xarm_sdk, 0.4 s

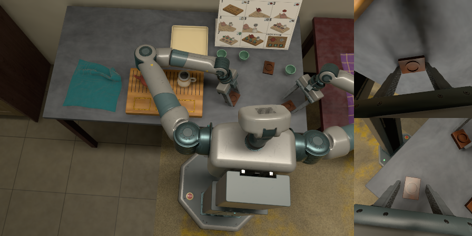R 360 -260 849, -22 34 -91, 85 53 0, 75. L 387 16 821, -18 -37 -91, 90 -43 0, 72. Base. Camera -226 232 2264, 32 4 -95, 8 -100 -2
right.set_servo_cartesian([360.5, -259.5, 849.0, -179.9, -23.9, 122.0])
right.set_gripper_position(498)
left.set_servo_cartesian([387.1, 15.6, 820.9, -179.8, 24.2, 64.5])
left.set_gripper_position(479)
base.move(0.0, 0.0, 0.0)

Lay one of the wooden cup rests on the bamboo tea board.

left.set_servo_cartesian([383.3, 34.4, 852.9, -179.7, 24.2, 61.0])
left.set_gripper_position(394)
base.move(0.1, -0.1, 0.0)
